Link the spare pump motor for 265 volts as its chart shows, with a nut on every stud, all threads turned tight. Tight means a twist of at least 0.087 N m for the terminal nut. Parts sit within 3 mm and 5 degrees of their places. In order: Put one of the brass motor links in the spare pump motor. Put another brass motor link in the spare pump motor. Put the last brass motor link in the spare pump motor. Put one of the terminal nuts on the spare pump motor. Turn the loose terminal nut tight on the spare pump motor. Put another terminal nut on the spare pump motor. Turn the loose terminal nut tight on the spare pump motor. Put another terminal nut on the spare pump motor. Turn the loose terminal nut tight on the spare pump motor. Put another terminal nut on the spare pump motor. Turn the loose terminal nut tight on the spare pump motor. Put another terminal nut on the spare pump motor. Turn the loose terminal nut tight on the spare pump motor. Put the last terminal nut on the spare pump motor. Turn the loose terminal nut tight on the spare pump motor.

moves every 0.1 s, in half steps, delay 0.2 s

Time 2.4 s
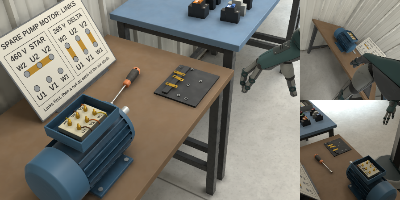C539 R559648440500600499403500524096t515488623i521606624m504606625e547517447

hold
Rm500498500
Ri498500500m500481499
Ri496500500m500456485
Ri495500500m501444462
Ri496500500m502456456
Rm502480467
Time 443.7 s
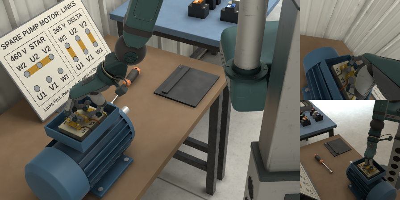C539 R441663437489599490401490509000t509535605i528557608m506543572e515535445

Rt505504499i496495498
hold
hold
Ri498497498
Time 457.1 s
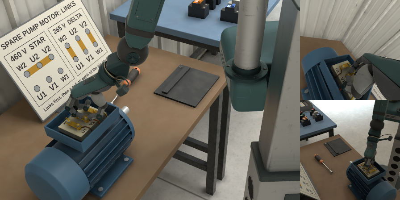C539 R442663437487598488401489511006t519532605i518562608m507544571e515535445

Rt499499501i499501500m500499503
Rt498499501m500499503
R500494500
R500484500
R503468504
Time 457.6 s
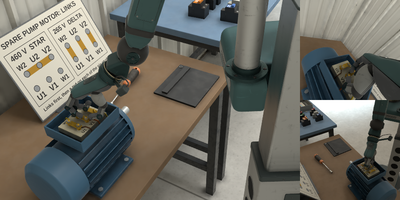C539 R441663437487598488401489511006t518532606i518562608m507543574e515535445

R506452510500502500500
R519450529500506500500
R534460557501510498500
R544476578502514496500
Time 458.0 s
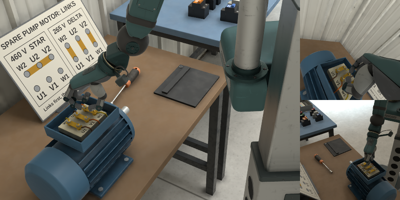C539 R442655439487598488401488513006t518532606i518562608m507543574e519531446

R549490587503516495500
R551500590504516496500
R551502590504516496500
R553504591503518495500
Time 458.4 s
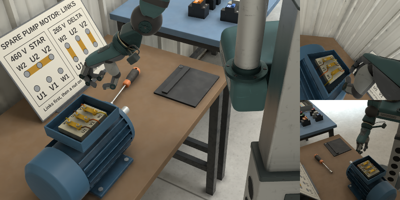C539 R452650455488599491403490523006t518532606i518562608m507543574e527524452

R552508593503520495500
R550512594504520496500
R550516592504520496500
R553520591503520495500
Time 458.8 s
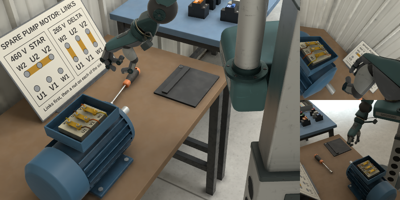C539 R464652474490599495407493536006t518532606i518562608m507543574e531521460

R551522590503520495500
R549526591503520495500
R549530589502520496500
R550534587502520496500
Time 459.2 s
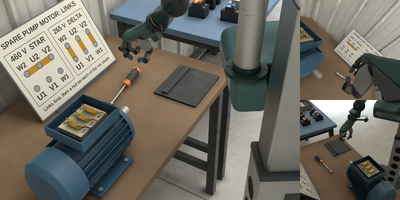C539 R474656493493600497413495549006t518532606i518562608m507543574e533523469

R552536588503520495500
R550540587503518495500
R548544584502518496500
R549546582500518496500
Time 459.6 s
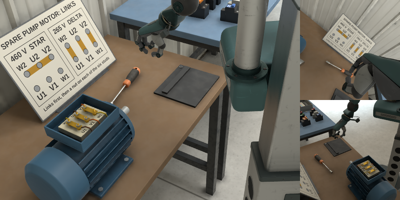C539 R485664512496600499421498562006t518532606i518562608m507543574e533527481

R549548582500518496500
R549548582502518496500
R549548582501518498500
R548548579501518498500
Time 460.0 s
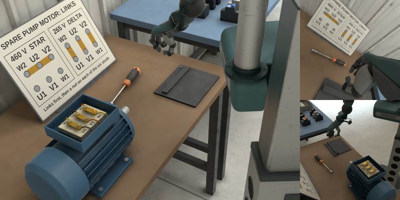C539 R495674529499600499431500572006t518532606i518562608m507543574e534535493

R548548579500518500500
R549548580502520501500
R549550580502518501500
R544552569500516500500
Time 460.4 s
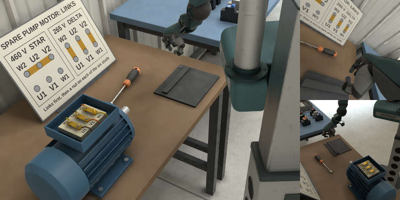C539 R505685546500600499442501581006t518532606i518562608m507543574e537546506

R532558552500512500500
R521556530
R511546514503502499500
R506530505
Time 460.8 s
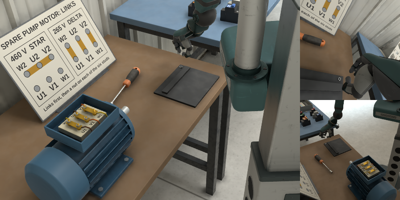C539 R512697559500600499451501587006t518532606i518562608m507543574e541558516

R504512502
R500502500
hold
hold
